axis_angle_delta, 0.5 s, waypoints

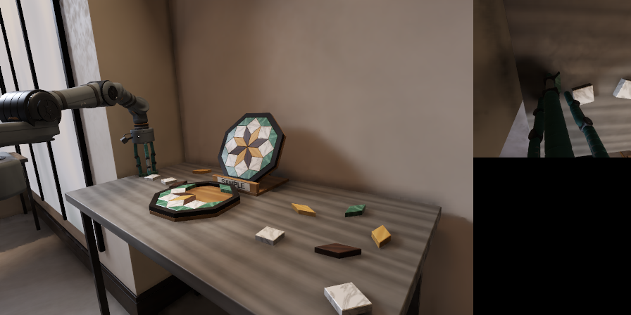R 648 317 25, 1 0 -100, 67 -75 0, 56. Base. Camera 76 -834 317, 70 68 -21, 69 -72 -6

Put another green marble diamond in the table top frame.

position: 0.0 0.0 -0.1; rotation: 0.45 -0.84 0.29 0.2; gripper: 3.8
base: 0.0 0.0 0.0
